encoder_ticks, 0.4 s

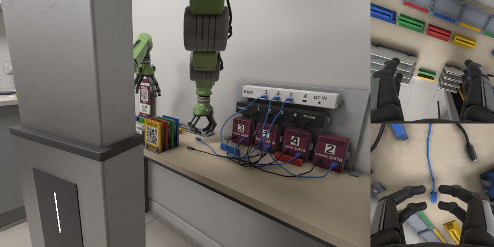R joints -23 18 30 37 149 102 33, 544 -1 43, 0 1 -100, -74 67 1, 22, tips 18 -19 131, 18 19 130, -18 18 130, -18 -19 130. L joints 17 42 -20 98 75 -165 149, 560 343 207, 2 1 -100, 1 -100 -1, 126, tips 18 74 147, 18 -74 147, -18 -74 147, -18 74 147. Torso joints 801. Base. Camera -404 -408 367, 85 45 -26, 47 -88 2
1789,2248,2394,2465,3744,3203,2426,22,18,-19,131,18,19,130,-18,18,130,-18,-19,130,2238,2525,1821,3162,2900,172,3744,126,18,74,147,18,-74,147,-18,-74,147,-18,74,147,801,0,0,2048

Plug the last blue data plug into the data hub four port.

1784,2295,2326,2434,3780,3125,2448,22,19,-19,131,18,20,130,-18,18,131,-18,-19,131,2239,2526,1820,3162,2902,171,3745,126,18,74,147,18,-74,147,-18,-74,147,-18,74,147,801,0,0,2048
